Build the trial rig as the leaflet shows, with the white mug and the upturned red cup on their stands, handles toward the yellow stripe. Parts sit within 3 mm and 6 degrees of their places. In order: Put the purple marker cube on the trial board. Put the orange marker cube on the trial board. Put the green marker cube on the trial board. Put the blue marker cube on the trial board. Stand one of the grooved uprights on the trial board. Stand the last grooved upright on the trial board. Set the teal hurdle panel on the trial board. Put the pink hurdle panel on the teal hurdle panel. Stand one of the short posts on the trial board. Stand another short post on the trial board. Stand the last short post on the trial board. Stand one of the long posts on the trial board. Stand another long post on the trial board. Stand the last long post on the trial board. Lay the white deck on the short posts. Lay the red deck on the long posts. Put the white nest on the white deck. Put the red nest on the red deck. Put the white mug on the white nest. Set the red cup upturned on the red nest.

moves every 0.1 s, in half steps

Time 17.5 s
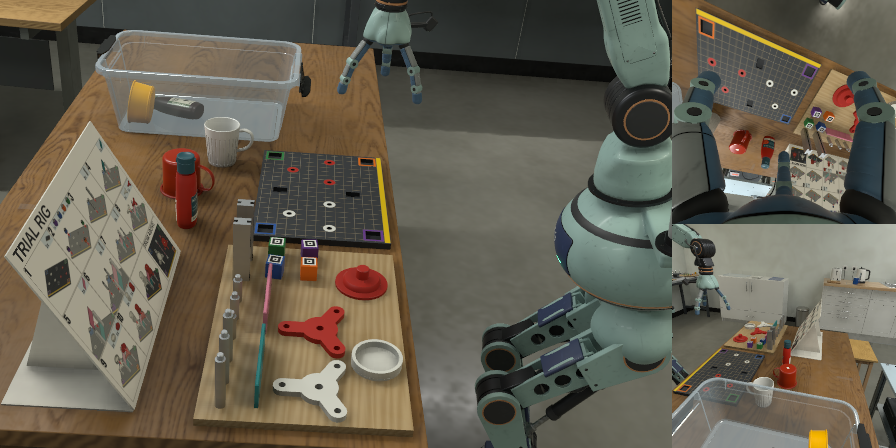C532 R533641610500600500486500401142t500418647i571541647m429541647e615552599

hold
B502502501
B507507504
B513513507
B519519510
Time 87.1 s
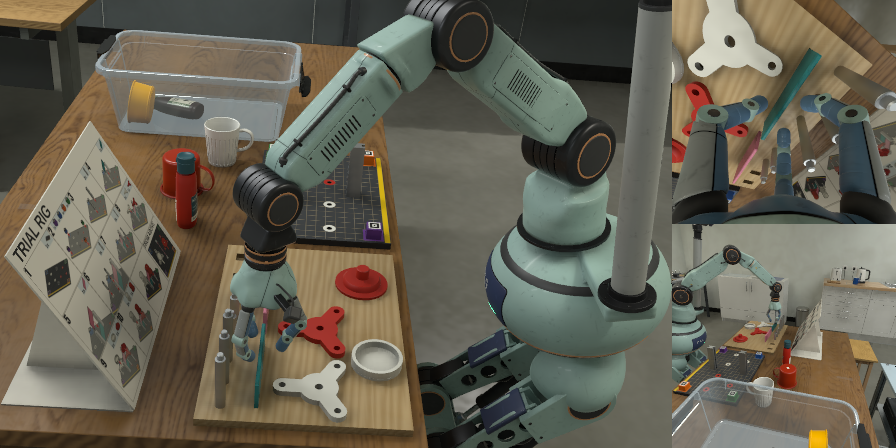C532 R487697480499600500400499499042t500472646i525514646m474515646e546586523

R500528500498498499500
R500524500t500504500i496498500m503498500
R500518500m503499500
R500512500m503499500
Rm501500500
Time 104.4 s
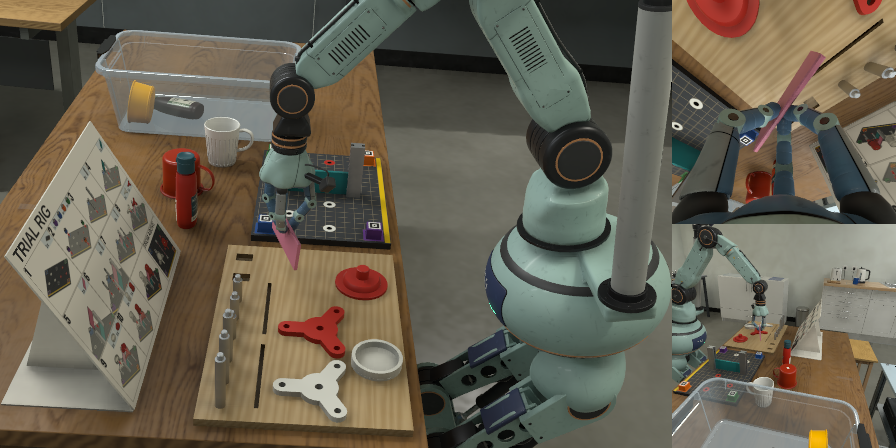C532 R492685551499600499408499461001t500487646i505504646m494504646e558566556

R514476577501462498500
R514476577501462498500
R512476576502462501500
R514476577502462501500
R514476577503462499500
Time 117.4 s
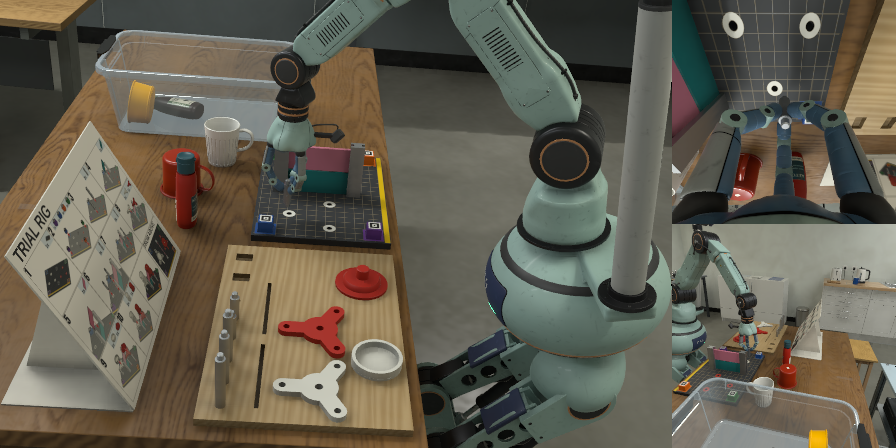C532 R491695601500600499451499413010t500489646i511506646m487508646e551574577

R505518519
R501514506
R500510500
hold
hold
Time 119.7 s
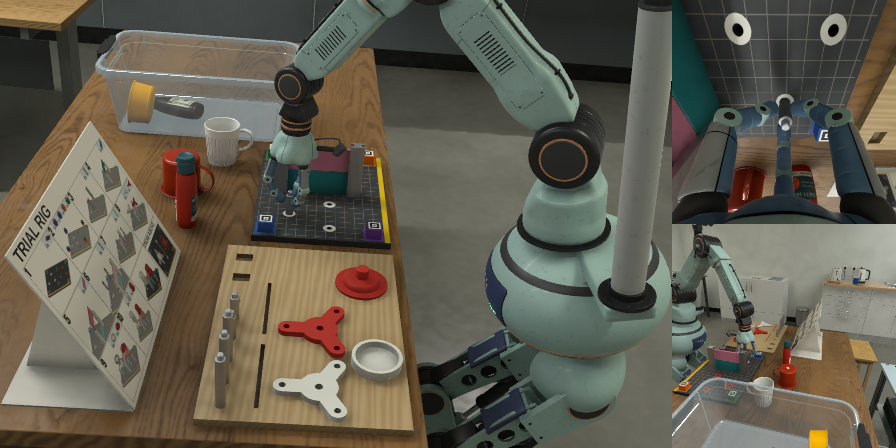C532 R492703604499600499451499413023t500482646i516509646m482510646e547578579

Ri506503500m496502500
Ri502501500m500500501
hold
hold
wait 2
R500490500
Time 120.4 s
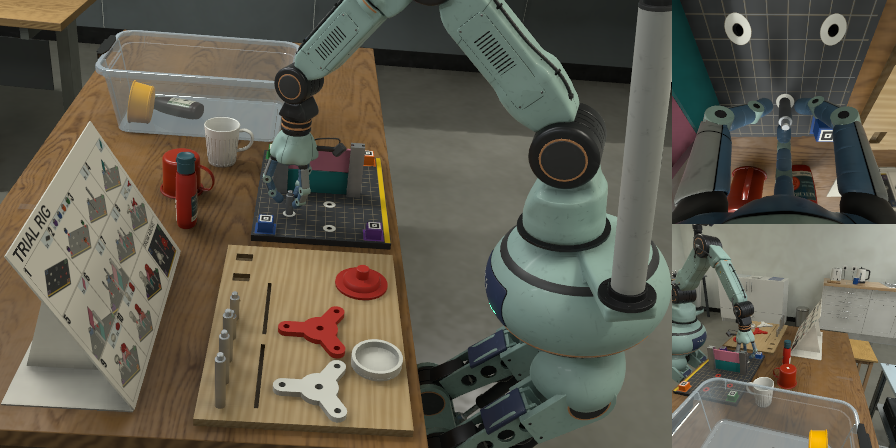C532 R492703604499600499451499413030t500477646i520511646m480511647e547578579

R500472500
R498456485
R494448461
R486454435
R481472413
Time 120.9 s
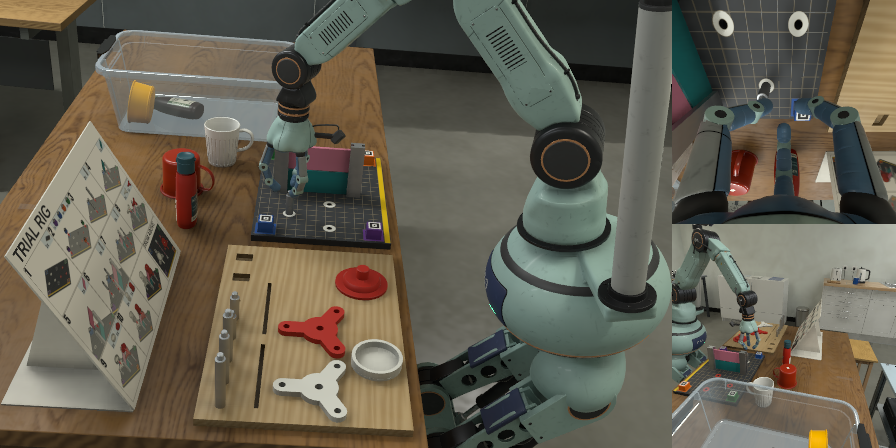C532 R490692593498600500451499413030t500477646i520511646m480511647e552572574

R478486402
R478494399
R479496397
R479496397
R478496399
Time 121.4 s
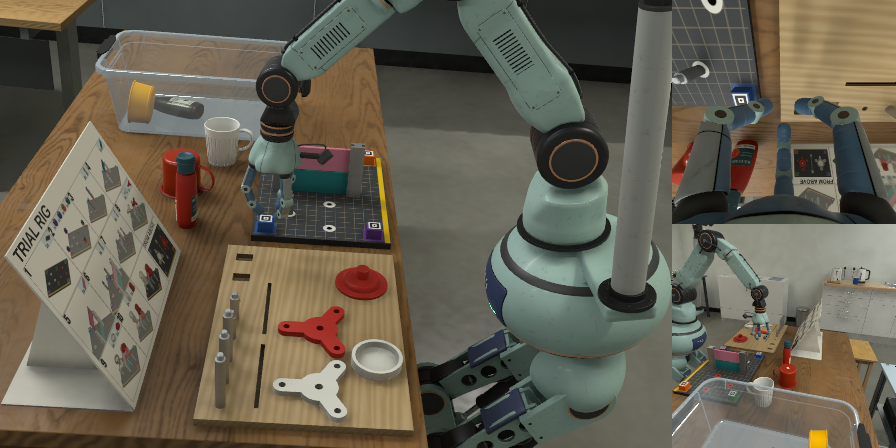C532 R484690566498600500451499413030t500477646i520511646m480511647e551571563

R479498397
R479498397
R479498397498502499500
R479498397
R479498397500500500500
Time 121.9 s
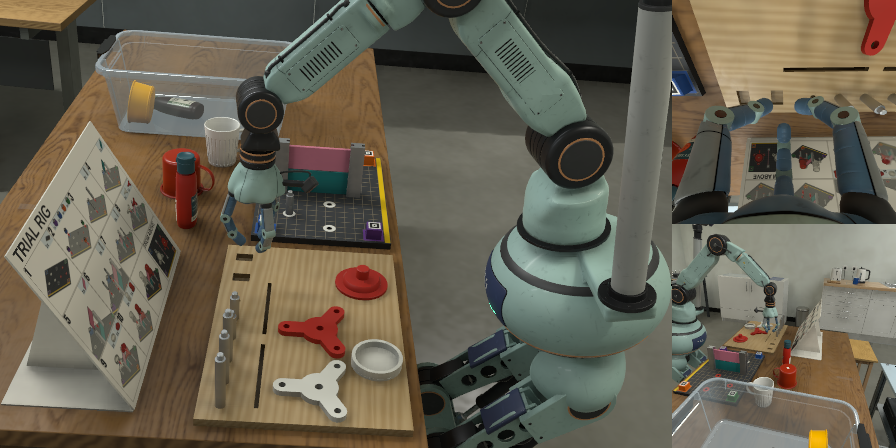C532 R479689538499600500450499413030t500477646i520511646m480511647e548575552

R479500400
R482506404498500499500
R483510417
R486512435
R492514460
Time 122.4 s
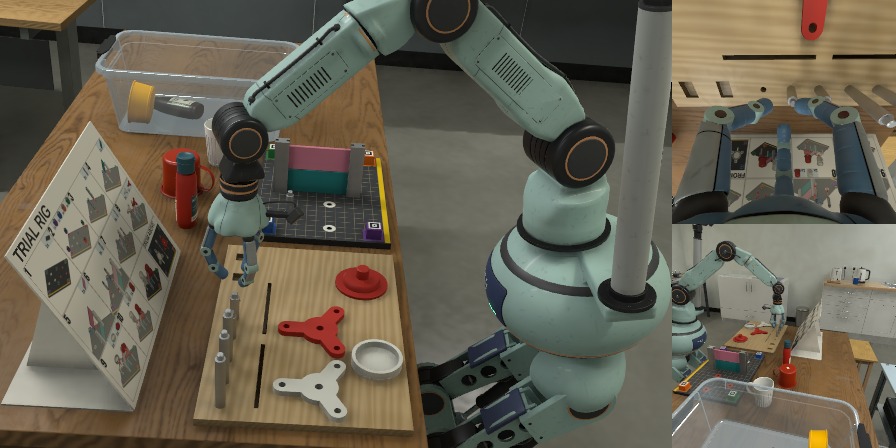C532 R474691516500600500450500413030t500477646i520511646m480511647e543581541

R495514478
R496510491500500500500
R499506497
R501504498
hold
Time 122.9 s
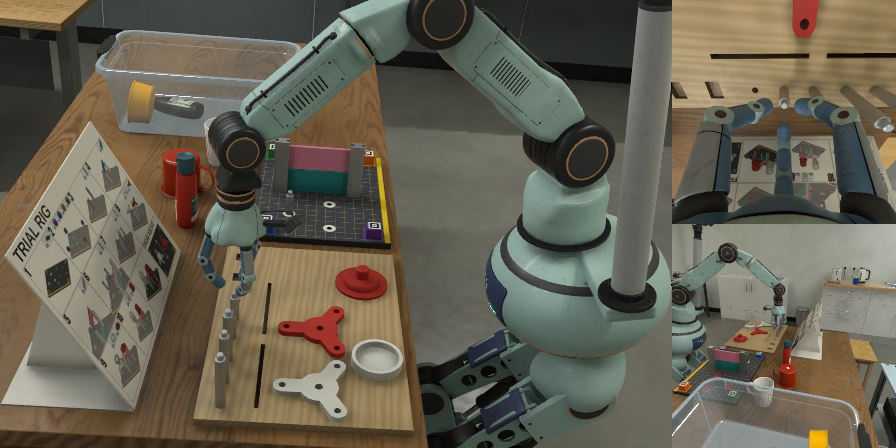C532 R474693514500600500450500413030t500477646i520511646m480511647e542584539

R500502500
hold
hold
R502516501
R501532503
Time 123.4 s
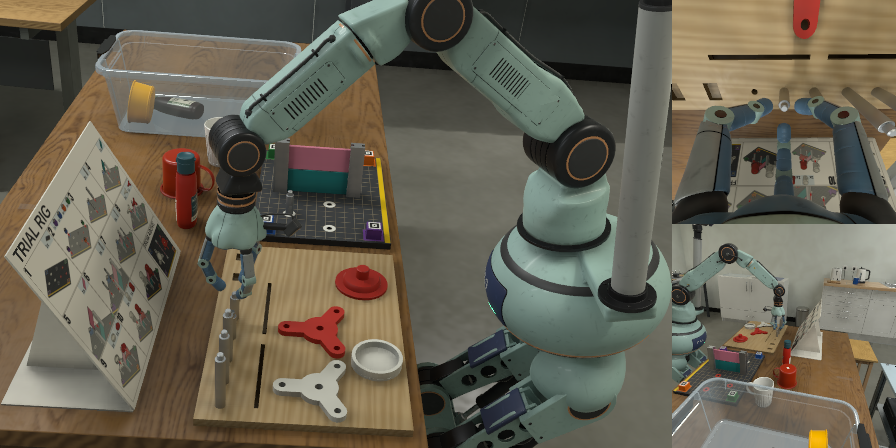C532 R474696514500600500450500413030t500477646i520511646m480511647e541584539

R499538502
R500532500
R500524500
R500514500
R500506500
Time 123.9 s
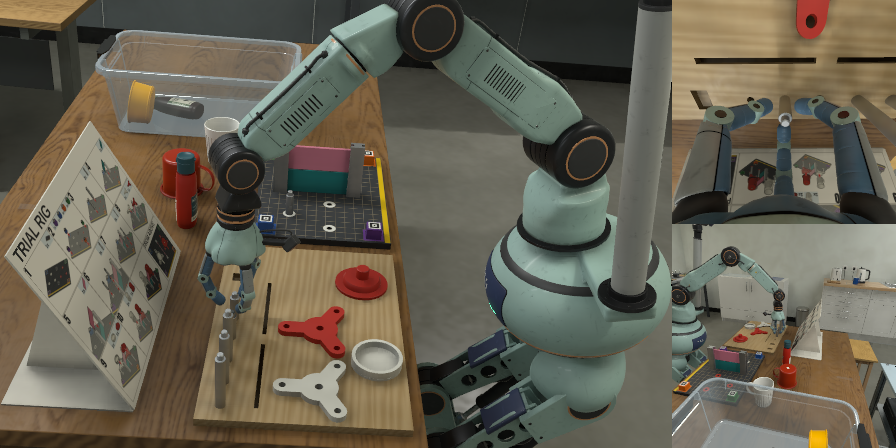C532 R474702514500600500450500413030t500477646i520511646m480511647e538588539

hold
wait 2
Rt500504500i496498500m505497499
hold
Rt500504500i496498500
Rt500504500i496498500m504498500
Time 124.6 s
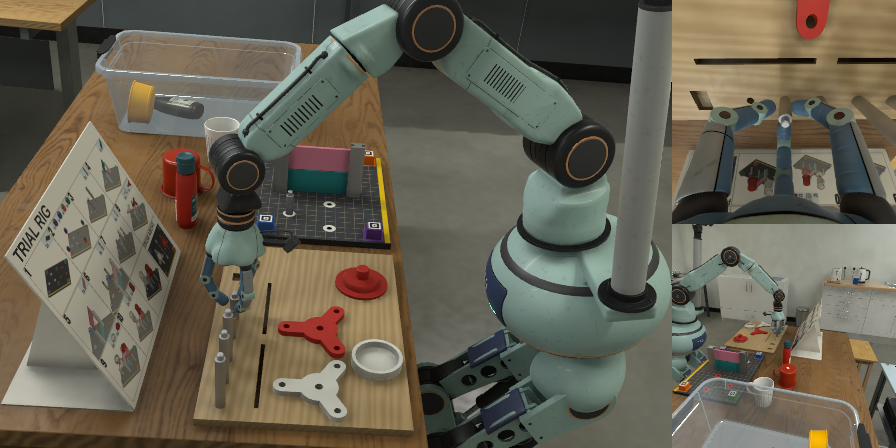C532 R474703514500600500451500413021t500481646i516509646m485509646e538588539

Rt500504500i496498500m503498500
Rt500504500i496498500m503498500
Rt500504500i496497500m504498500
Rt500504500i500499500m500501500
Rt500504500m500501500
